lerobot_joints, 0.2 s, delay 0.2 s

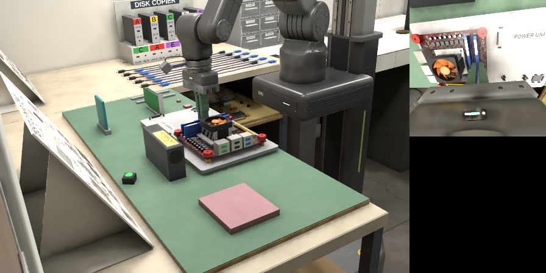R joints -19 40 102 6 37 14, 476 89 81, 0 7 -100, -1 -100 -7, 4. Torso joints 483. Base. Camera 966 997 483, -43 -80 -41, -87 50 -6
{"j1.pos": -18.9, "j2.pos": 40.2, "j3.pos": 101.9, "j4.pos": 6.2, "j5.pos": 36.5, "j6.pos": 14.4, "grip.pos": 4, "t1.pos": 482.5, "forward.pos": 0.0, "left.pos": 0.0, "turn_left.pos": 0.0}

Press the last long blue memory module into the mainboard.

{"j1.pos": -16.0, "j2.pos": 40.1, "j3.pos": 101.2, "j4.pos": 13.2, "j5.pos": 37.1, "j6.pos": 5.9, "grip.pos": 13, "t1.pos": 482.5, "forward.pos": 0.0, "left.pos": 0.1, "turn_left.pos": 0.0}
